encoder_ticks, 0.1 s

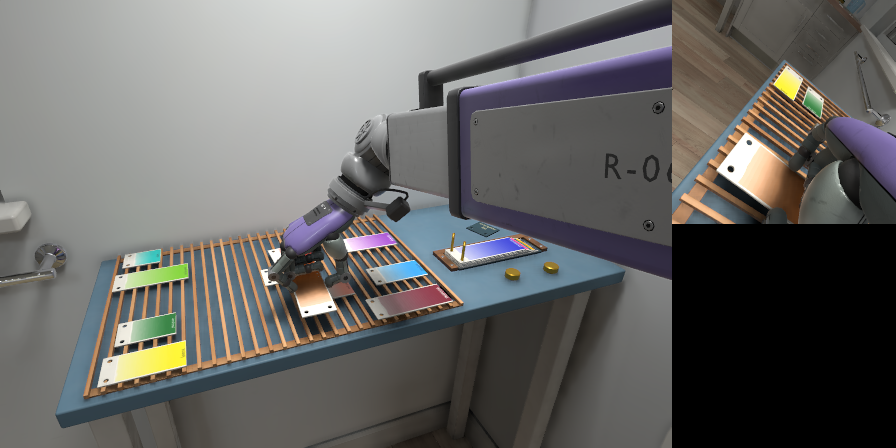R joints 3 75 120 38 -78 -99, 622 83 37, 0 0 -100, 6 100 0, 19, tips 16 22 105, 16 76 105, 6 35 83, -9 30 75, -18 31 66. Torso joints 692. Base. Camera 142 208 396, 84 -29 -45, -33 -95 -1
2081,2903,120,2480,1161,926,19,16,22,105,16,76,105,6,35,83,-9,30,75,-18,31,66,692,0,0,2048

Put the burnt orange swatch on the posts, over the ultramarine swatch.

2132,2930,101,2480,1186,1003,17,16,22,105,17,74,104,6,35,83,-9,30,74,-17,31,67,692,0,0,2048
